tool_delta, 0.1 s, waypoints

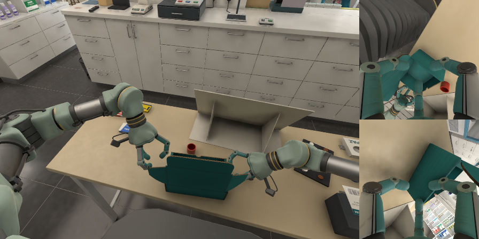R 194 619 321, -71 69 11, -68 -72 12, 44, tips 0 -30 132, 26 15 133, -26 15 133. L -90 539 322, 28 88 -38, -70 46 54, 46, tips 0 31 132, 27 -15 132, -27 -16 133. Base. Camera 669, 0 72 70, 100 0 0

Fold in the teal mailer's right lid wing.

R500500500500500500501t500500501i500500500m500500500 L538499521512506517499t500499500i500500500m501501500 B500500500
